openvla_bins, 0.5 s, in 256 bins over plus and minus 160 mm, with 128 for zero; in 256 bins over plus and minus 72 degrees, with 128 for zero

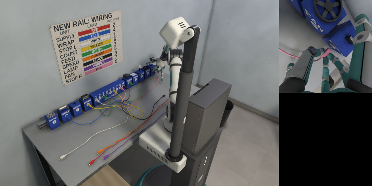R 153 -197 1882, -31 62 72, 73 -33 60, 11, tips 0 -14 147, 105 -34 136, 7 11 146, -8 12 146, -106 -34 135. Base. Camera 969, 1 -82 -57

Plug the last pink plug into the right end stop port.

126 126 125 126 136 130 0 128 128 128 128 128 128 128 128 128 128 127 128 129 128 129 128 128 128
